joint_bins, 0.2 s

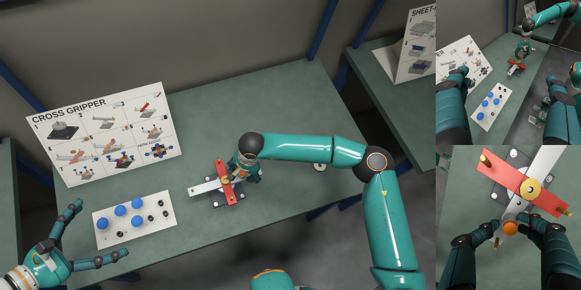R joints 105 42 -89 85 -78 78 -149, 505 -63 101, 1 1 -100, 85 53 1, 29, tips 0 -24 146, 12 23 147, -12 23 147. L joints 36 73 35 105 -62 95 -108, 388 338 403, 45 -75 -48, -86 -51 -2, 126, tips 0 75 145, 12 -74 147, -12 -74 147. Torso joints 476. Base. Camera 198 133 1108, 39 -13 -91, -30 -95 1

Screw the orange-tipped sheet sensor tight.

128 127 128 127 128 128 128 61 128 128 128 128 128 128 128 128 128 128 128 128 128 128 128 128 255 128 128 128 128 128 128 128 128 128 128 128 128 128
